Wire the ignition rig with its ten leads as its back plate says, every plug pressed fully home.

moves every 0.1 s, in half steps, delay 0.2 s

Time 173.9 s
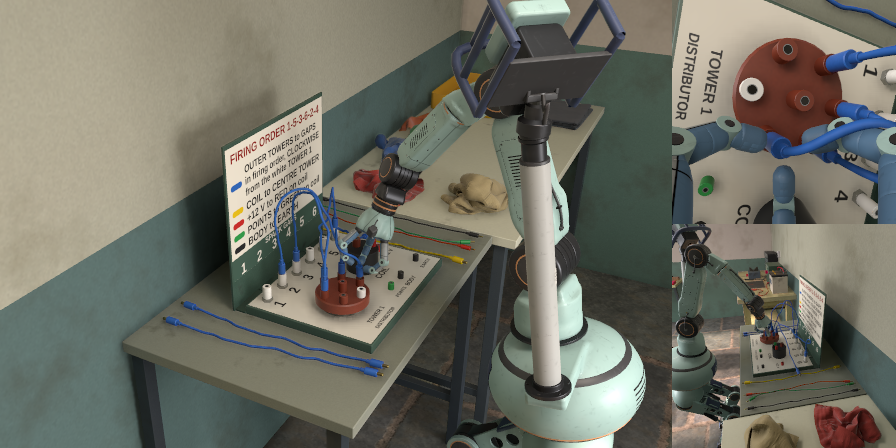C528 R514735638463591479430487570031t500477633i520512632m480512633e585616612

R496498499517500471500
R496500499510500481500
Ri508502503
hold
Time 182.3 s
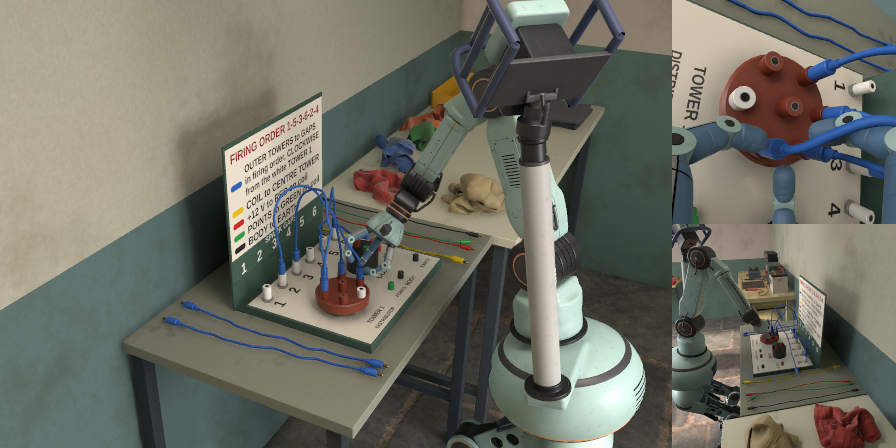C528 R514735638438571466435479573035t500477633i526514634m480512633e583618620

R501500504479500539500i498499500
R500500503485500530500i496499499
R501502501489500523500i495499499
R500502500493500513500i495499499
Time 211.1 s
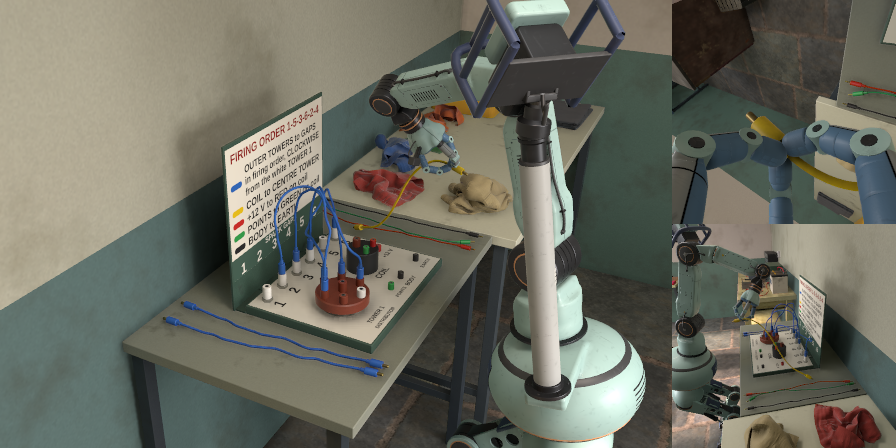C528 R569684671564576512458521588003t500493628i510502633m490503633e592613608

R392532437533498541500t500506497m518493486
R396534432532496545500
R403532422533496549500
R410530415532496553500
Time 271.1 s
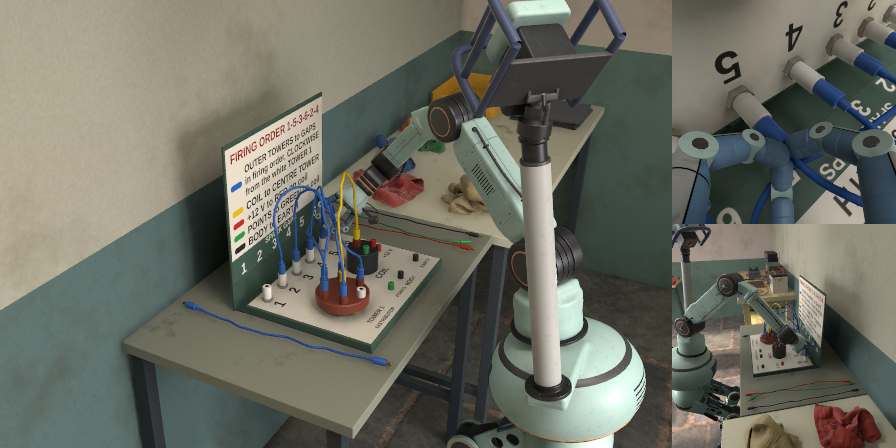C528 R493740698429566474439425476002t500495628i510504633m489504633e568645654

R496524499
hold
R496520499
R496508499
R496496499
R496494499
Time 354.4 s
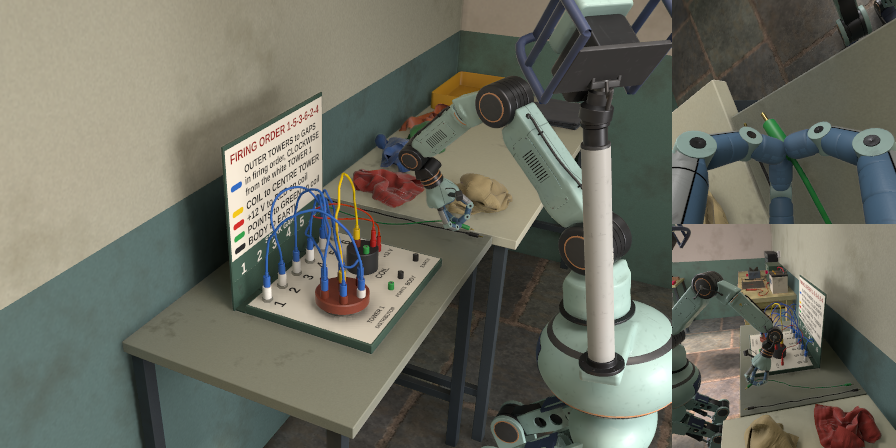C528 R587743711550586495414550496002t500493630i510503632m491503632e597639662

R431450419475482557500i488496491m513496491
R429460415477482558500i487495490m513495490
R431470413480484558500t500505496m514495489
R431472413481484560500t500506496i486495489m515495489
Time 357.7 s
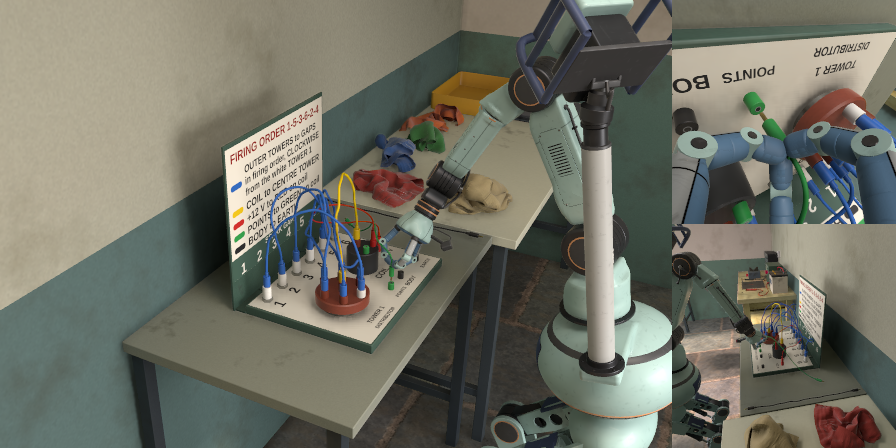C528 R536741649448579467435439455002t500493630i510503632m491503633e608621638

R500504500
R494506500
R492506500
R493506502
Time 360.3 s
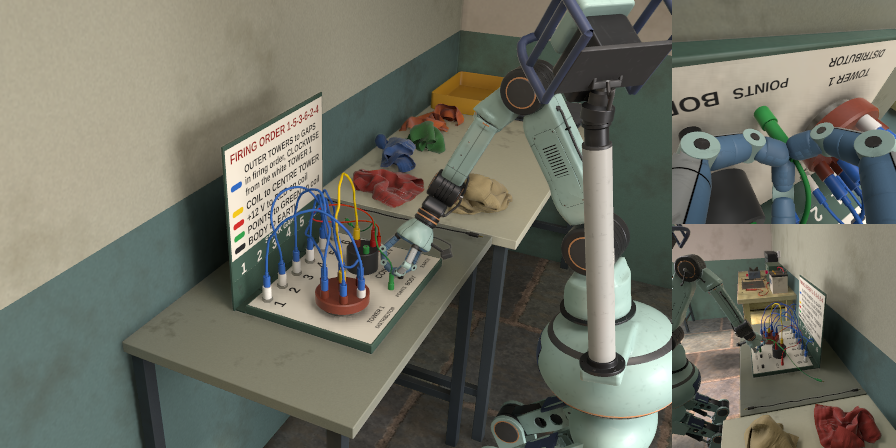C528 R536747650448579467436438455002t500496629i510505632m490505632e604624641

R499506499
R499498499
R499498499
hold
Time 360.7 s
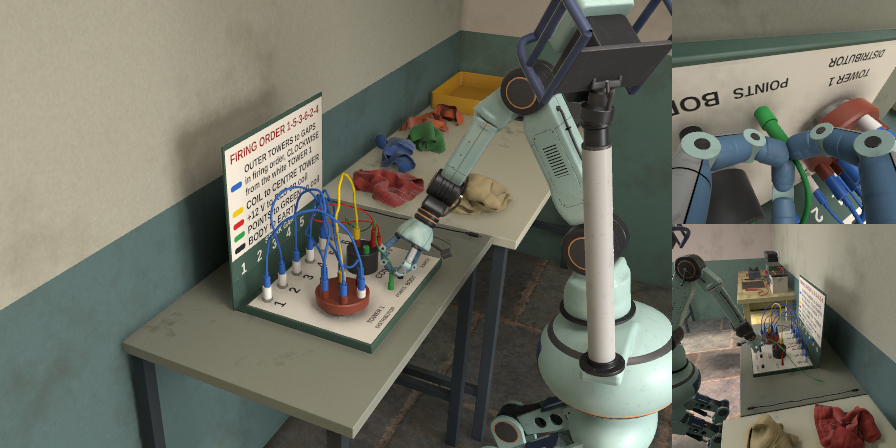C528 R536746650448579467435439455001t500495630i510505632m490504632e605624641

Rt500508494i483491486m518491486
hold
Ri483492486
Rt500503496i488495490m513495489
R499500499t500495500i497500496m503500496
Rt500490502i504504499m496504499
Rt500490503i505505500m495506500
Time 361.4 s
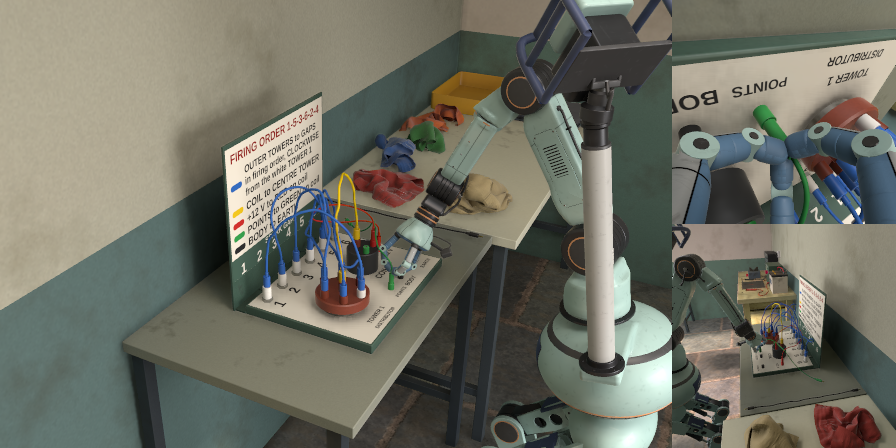C528 R536746649448579467435439455001t500494630i510503633m491503633e605624640

Rt500492503i506506501m494506501
Ri503503501m495505501
Rt500499500i501501501
hold
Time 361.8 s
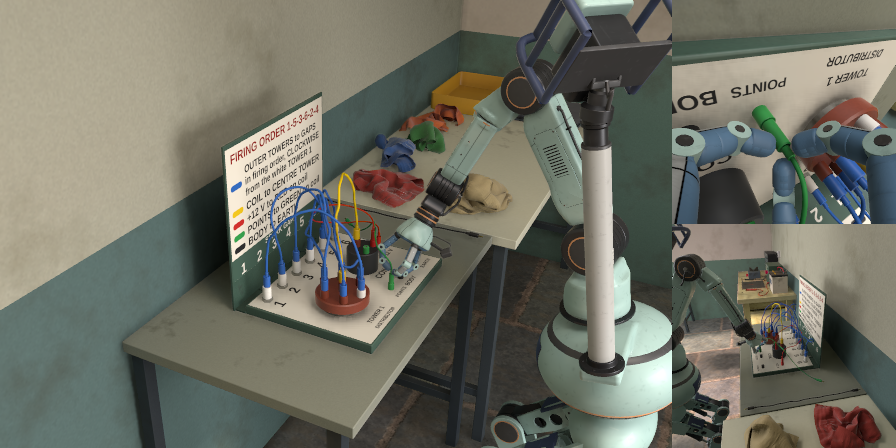C528 R536746649448579467435439455015t500484632i514508632m487508632e605624640

hold
hold
Rm501500500
R501498501t500498500i501500500m499500500
R510488507
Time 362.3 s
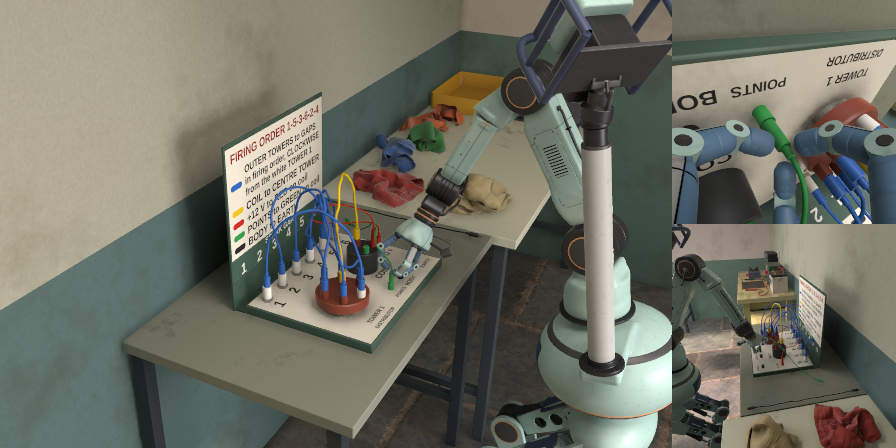C528 R536746649448579467435439455020t500483632i515509633m484510633e605624640

R523474517
R530456535503498500500
R531444555510494501500m501499500
R515446579525484502500
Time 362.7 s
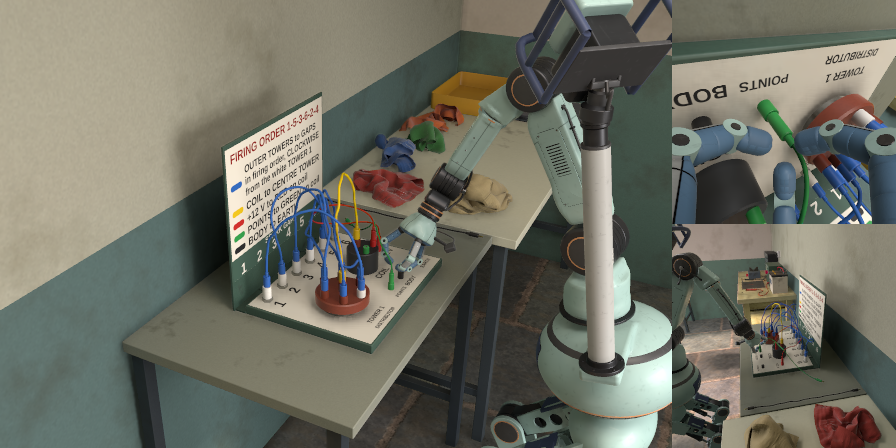C528 R538743651448579467435439455022t500481632i515509633m483510633e608622639

R499450596540476502500
R482462605547470501500
R472470609552468501500
R463480609552466498500
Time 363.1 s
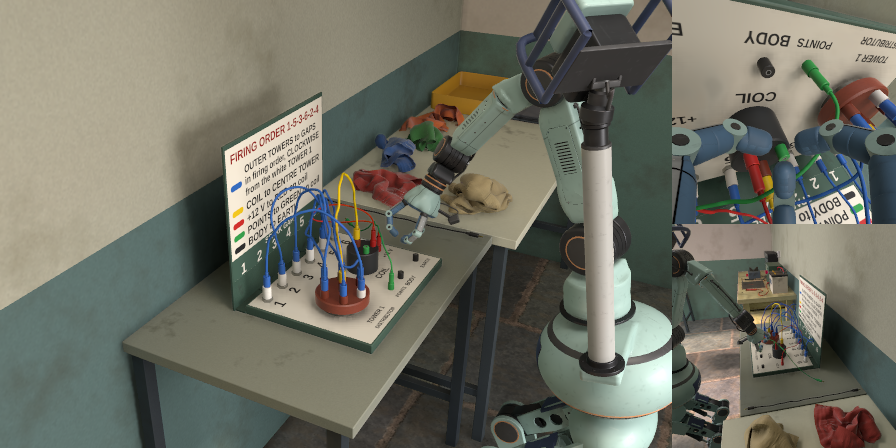C528 R542732667450583476442447439021t500481632i516509633m484509633e615618637

R459484608552466495500
R456490605552468492500
R456492603551468491500
R455496601551466488500
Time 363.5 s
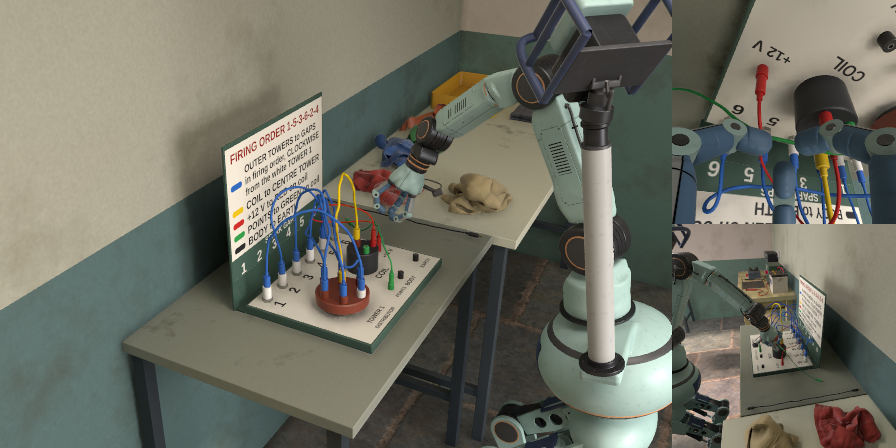C528 R535727691455589496460476411021t500481632i516509633m484509633e611621641

R455502601551466485500
R453516600551468482500
R453530597551468479500
R456546588549468475500
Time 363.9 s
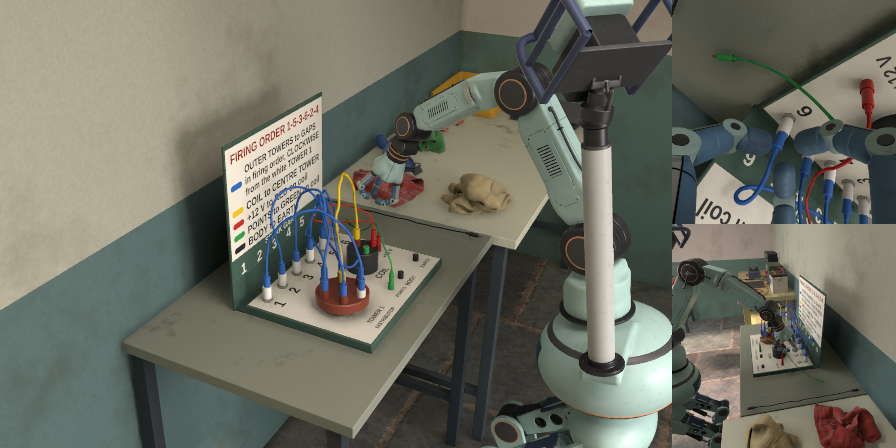C528 R525726717463590522487519403021t500481632i516509633m484509633e604627648

R457560581548468474500
R459572574545472474500
R463578564539476474500
R471578547528482483500
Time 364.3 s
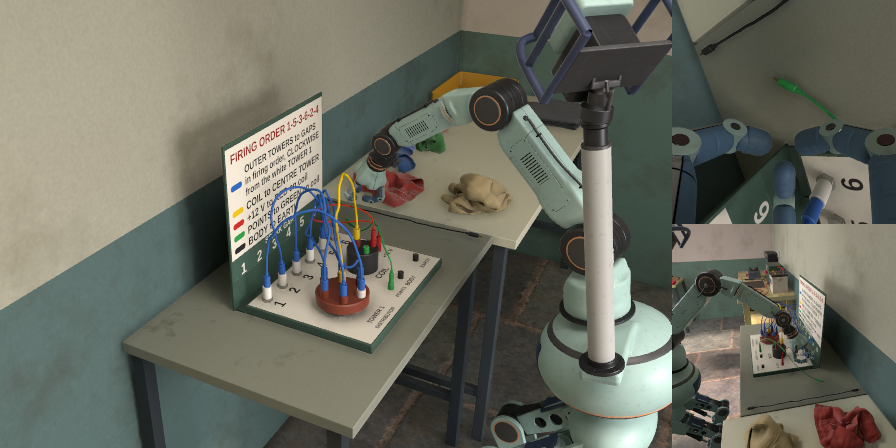C528 R517736737471585545516550415021t500481632i516509633m484509633e592639656

R481574531517490491500
R489564514
R494548503
R499526499
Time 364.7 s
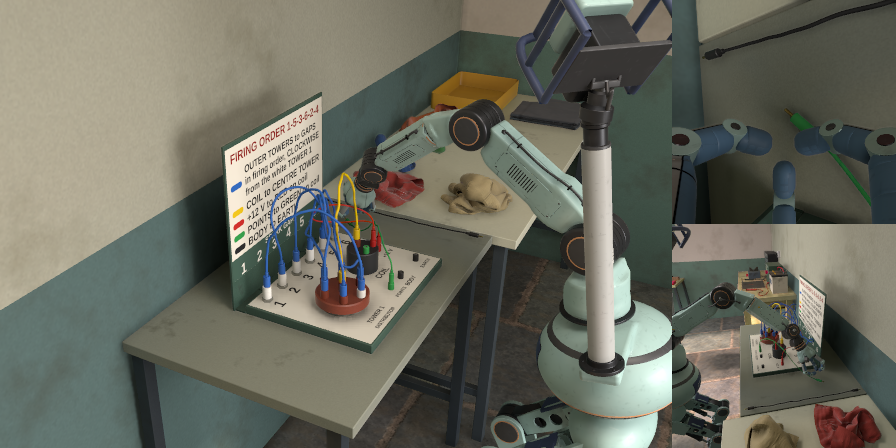C528 R512750746476579556530561427021t500481632i516509633m484509633e583654663

hold
hold
hold
R501516501
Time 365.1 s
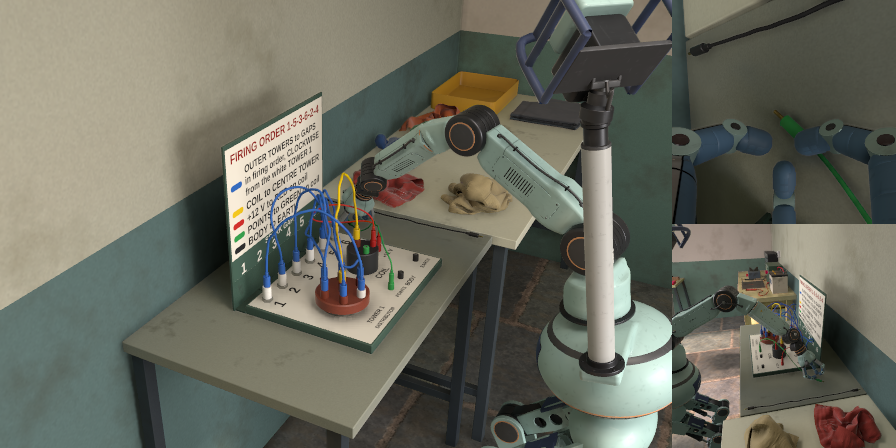C528 R511756747476579557531562428021t500481632i516509633m484509633e581657664

R506528503
R506532503
R503528500
R500518500
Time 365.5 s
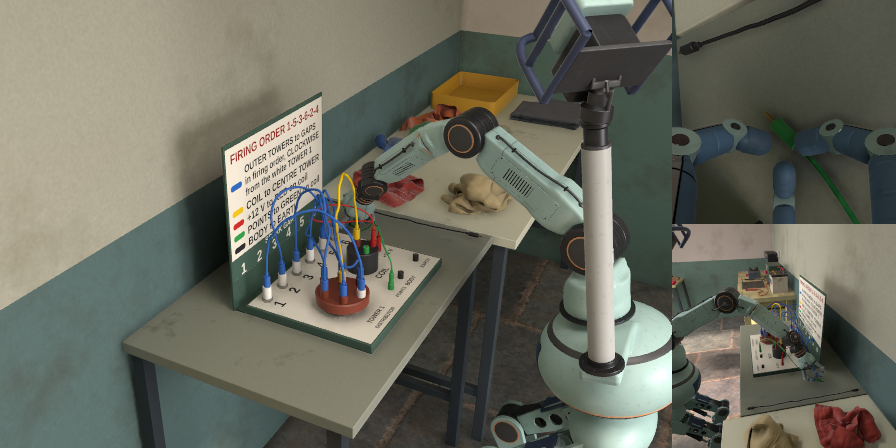C528 R512759747476579557531562428021t500481632i516509633m484509633e580659665

Ri501502500
hold
Ri501504501m499503501
Rt500505500i496501501m504500501
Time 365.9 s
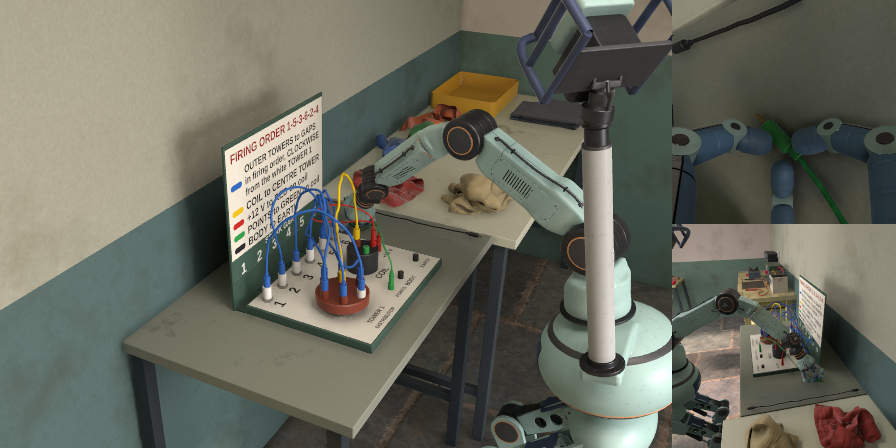C528 R512762747476579557531562428019t500481632i516506632m484507632e580661665

R501506501
R500504503t500505500i496500501m504499501
Rt500504500i495500500m505499500
R499506501t500504500i495499500m505498500
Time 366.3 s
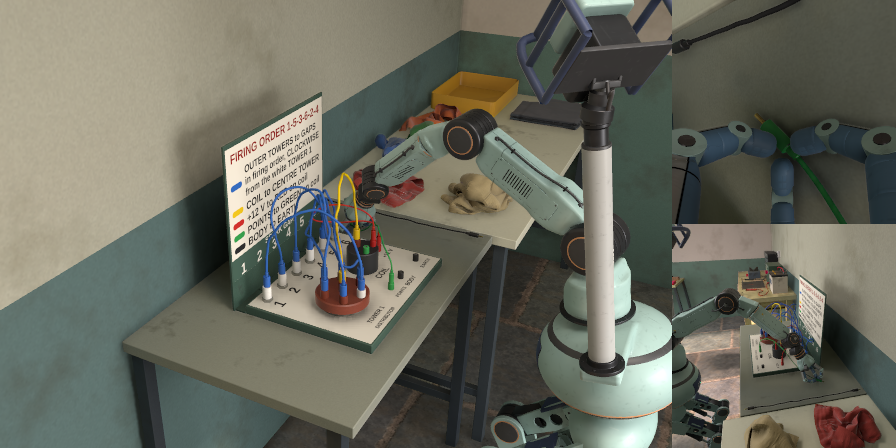C528 R513762747476579556531562427014t500485632i514506632m487506633e580660665

Rt500504500i495499500m505498500
R499508501t500499500i500501500m505498500
R499508501t500503498i495498496m505498496
hold
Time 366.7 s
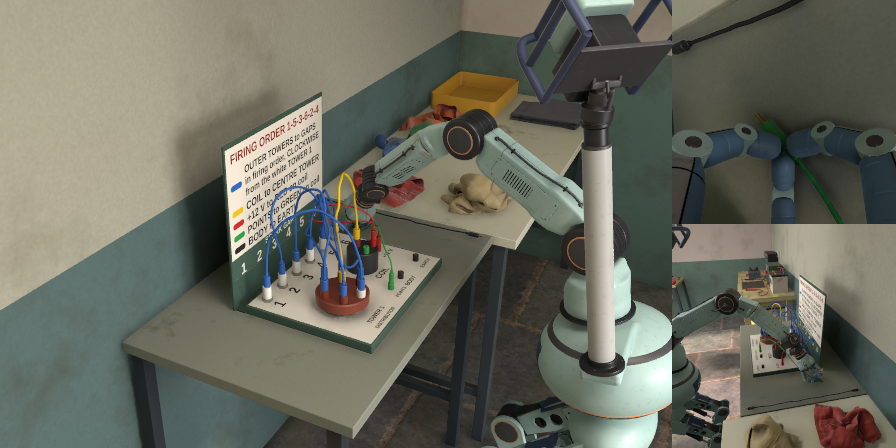C528 R513762747476579557531562428007t500489633i511505633m490505633e580660665

Rt500504498i494499497
Ri493498497m505498497
Ri493498496m506498496
R499496501t500503500i492497496m507497495
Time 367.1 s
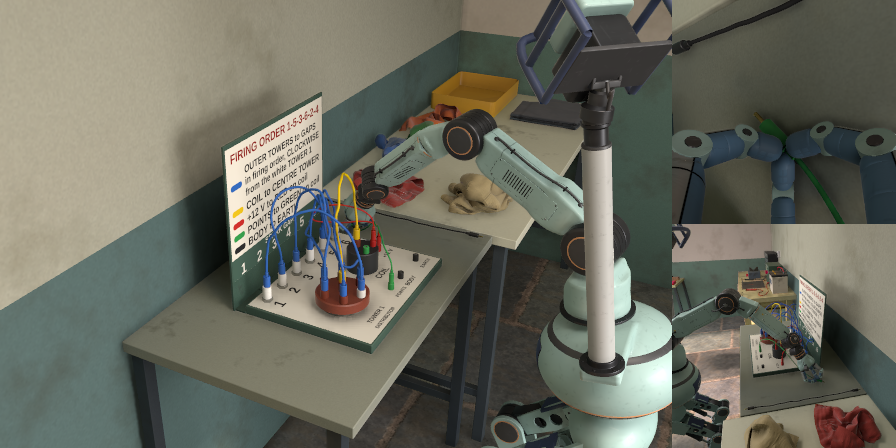C528 R512762747476579557531562428005t500490631i511504632m491504633e580661665

R499486501i491497495m508497494
R500474500500500500500t500503499i491497493m509496493
R500470500i490496492m510496492
R500478500t500503498i491497493m510496493
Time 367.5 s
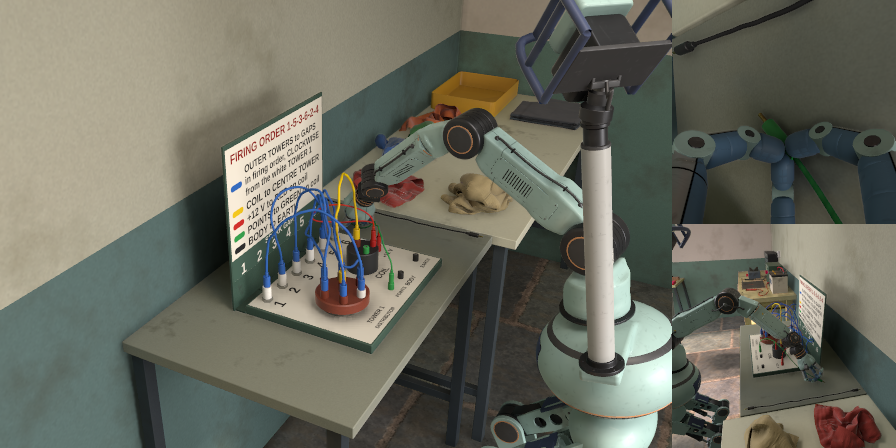C528 R512760747476579557531562428003t500492630i510504633m491504633e580660665

Ri490497493m511496493
Rt500504498i489496492m511496492
Rm512495491
Rt500504497i488496491
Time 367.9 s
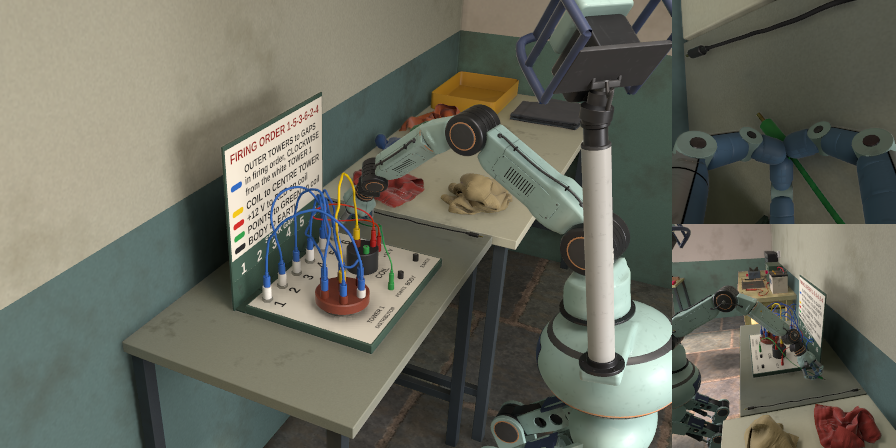C528 R512756747476579557531562428002t500493630i510503632m491503632e581657664

Rt500505497i487495490m513495490
Rt500505496m514494489
Rt500506496i486495489
Rm515494488
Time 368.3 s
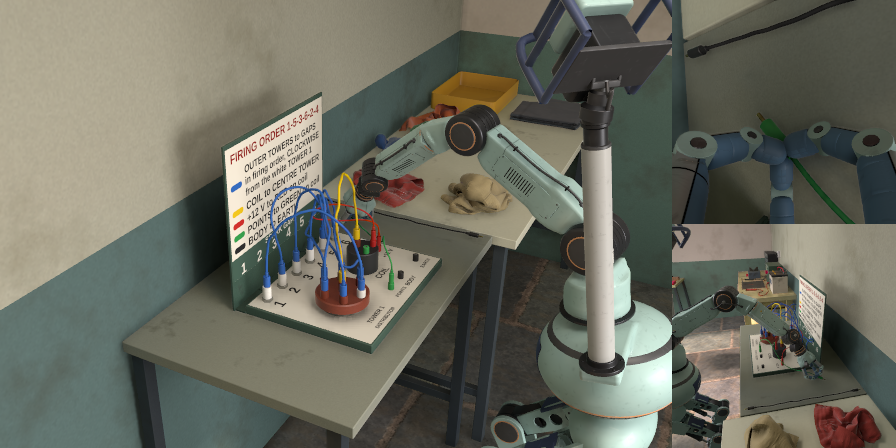C528 R512756747476579557531562428002t500493630i510503632m491503632e581657664

R500494500t500504497i487496490m513495490
R500476500t500503498i489496492m512495492
R501456496
R503436486
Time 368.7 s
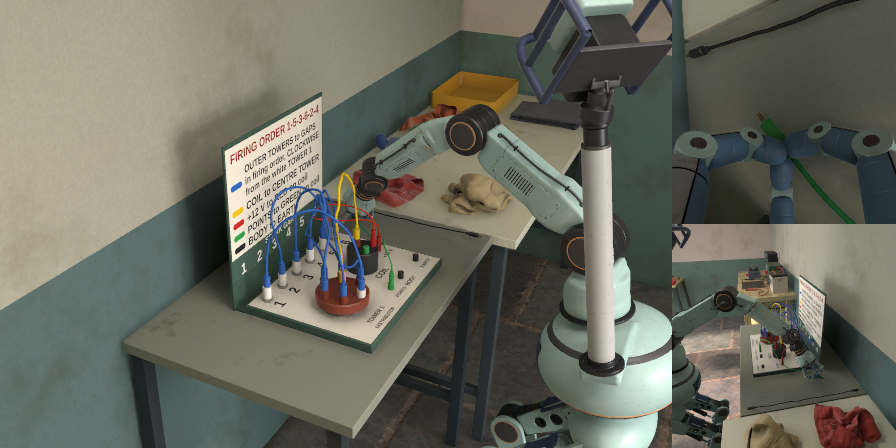C528 R512756747476579557531562428002t500493630i510503632m491503632e581657664

R507426470499504501500t500505497i488496491m513495491
R513424452493514510500
R519424437488526519500i487495491m513494490
R520430433482536527500t500507496i485494489m515494489
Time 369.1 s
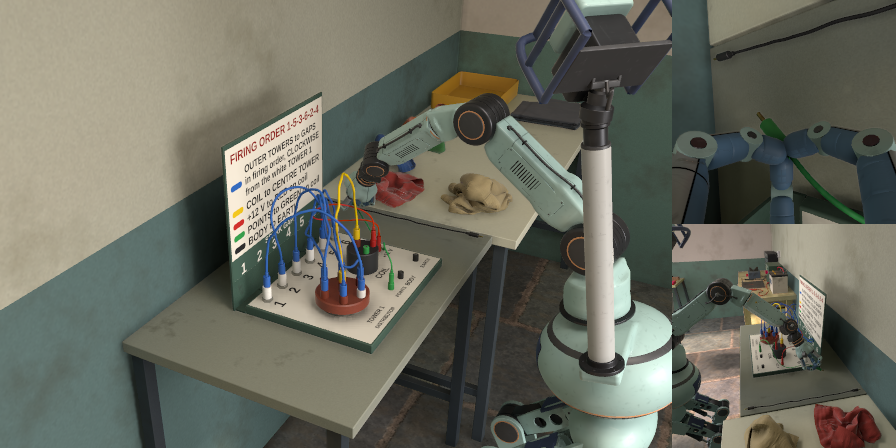C528 R513742743476579557528562426002t500493630i510503632m491503632e584649660

R517436433478542531500t500508495i484494487m516493487
R519438432474544533500i483493486m517492486
R520442433471544533500t500508494
R520442433468544536500
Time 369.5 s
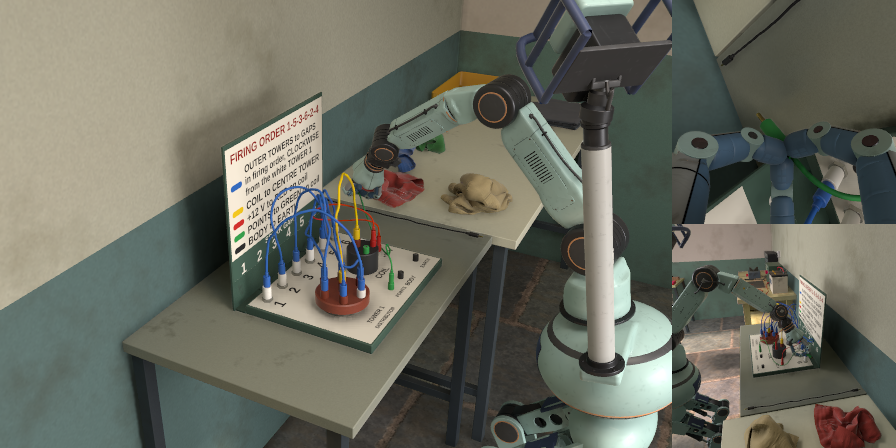C528 R517727728474581553495553416001t500494630i510503633m491503633e593635650

R519446435467542534500
R520448433465542533500
R519454435464540532500
R516458432461538532500
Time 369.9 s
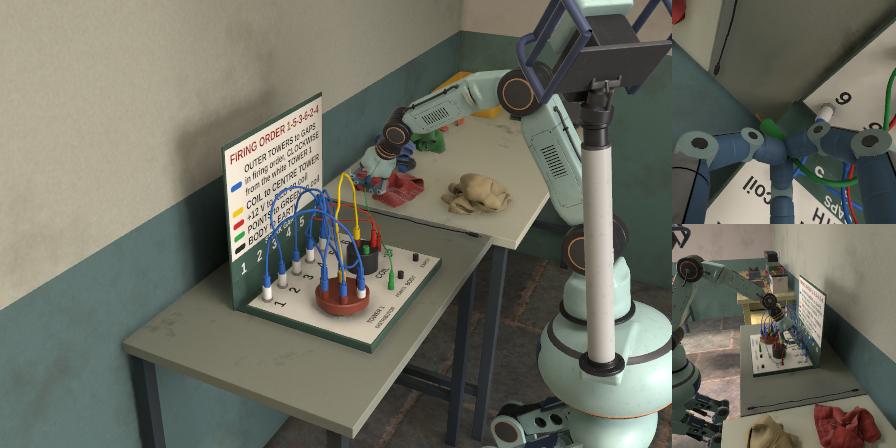C528 R522715714467584543456527414001t500494630i510503633m491503633e603625641

R510464429458536532500
R502472429458536529500
R496478427455536529500
R490486427454532528500
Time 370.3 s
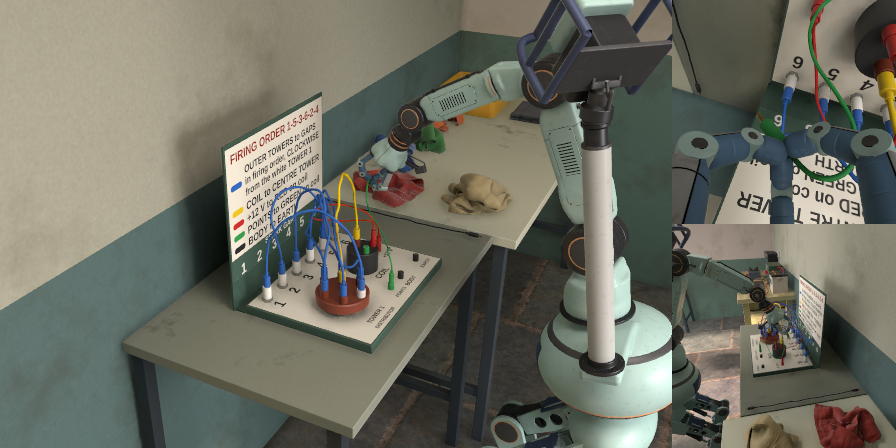C528 R524706698458586530431491428001t500494630i510503633m491503633e614618633

R488492429452532526500
R489504431451530525500
R492518434449528523500
R496536441448526522500
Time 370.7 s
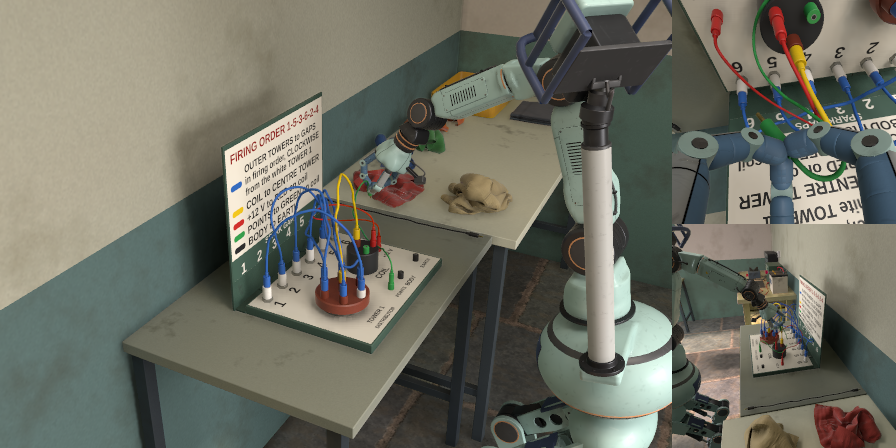C528 R522704682446583513422456456001t500494630i510503633m491503633e620615629

R499554452455522518500
R501568470469514512500
R501570484483506506500t500506496i486494489m515494489
R500560494t500505498i487495491m514494491
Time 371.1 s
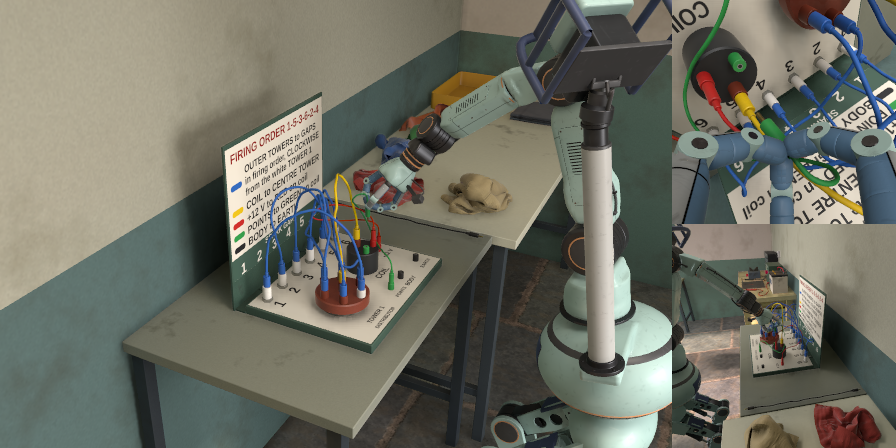C528 R521712670435576497425435489001t500494630i510503633m491503633e620615629

R501538499499500501500t500505497
R501518499m514494490
hold
hold
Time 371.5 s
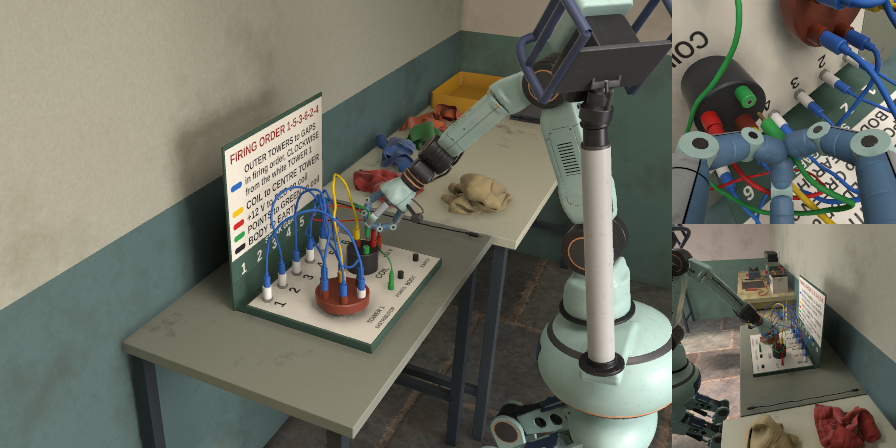C528 R521723669433574494426433493001t500494631i510503633m491503633e614618633

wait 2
R504508499
R507516496
R506516497
R500510500
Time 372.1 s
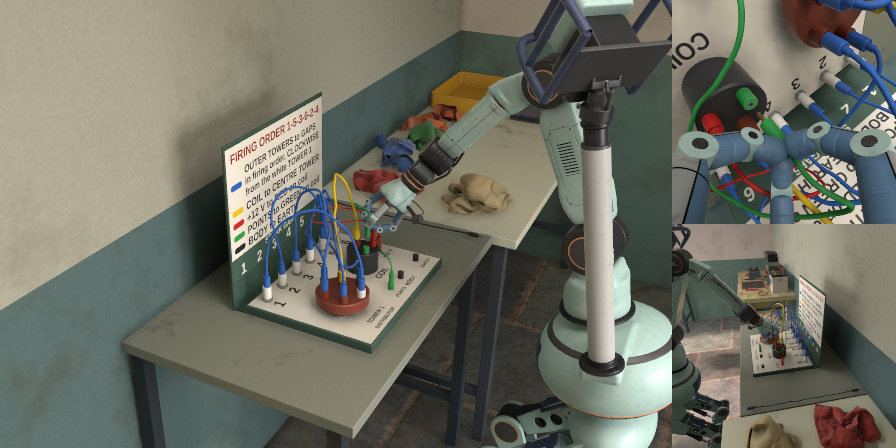C528 R521724668433574494426433493001t500494631i510503633m491503633e614618633

R496506501
R494506503
R494506503
R494506503
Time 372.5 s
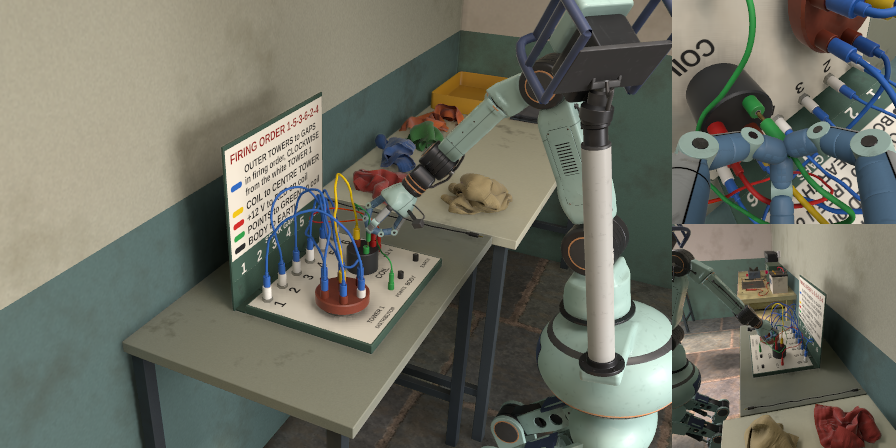C528 R521726668433574494426433493001t500494631i510503633m491503633e612619634

R496506501
R500506500
R504504499
R504504499
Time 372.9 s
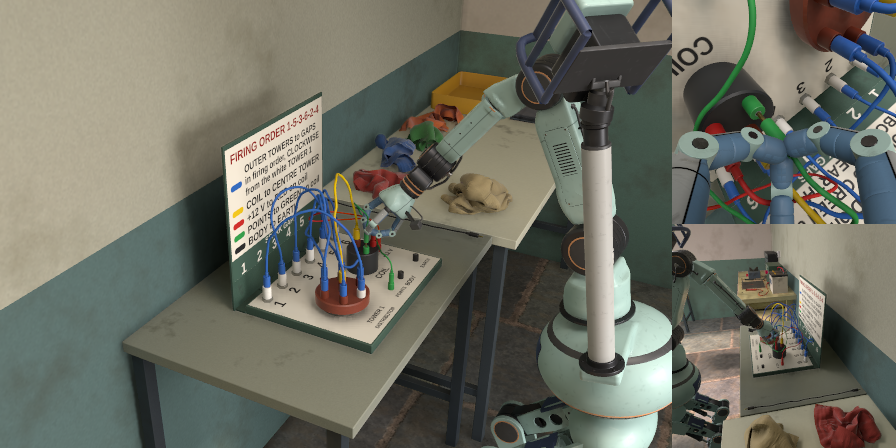C528 R520727669433574494426433493001t500494631i510503633m491503633e611619635

Rt500506496
hold
Rt500507495i485494488m516493488
Rt500508495i483493487m517492487
